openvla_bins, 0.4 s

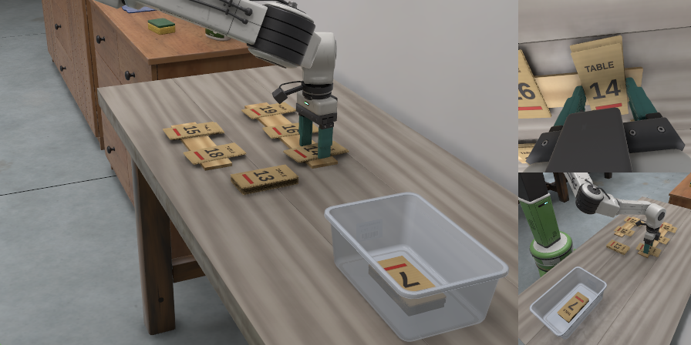R 126 -59 1661, 0 90 44, 47 38 -79, 67. Base. Camera 1498, 0 -90 -44

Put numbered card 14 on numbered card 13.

126 127 127 128 128 128 170 128 128 128
